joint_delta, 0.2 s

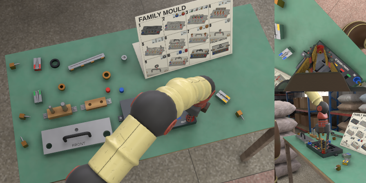R joints 75 37 30 77 0 36 80, 194 -619 57, 0 0 -100, -42 91 0, 23. Torso joints 284. Base. Camera -99 -149 1433, 33 -23 -91, -56 -83 1

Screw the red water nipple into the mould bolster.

R500499501501502494788491 B500500500
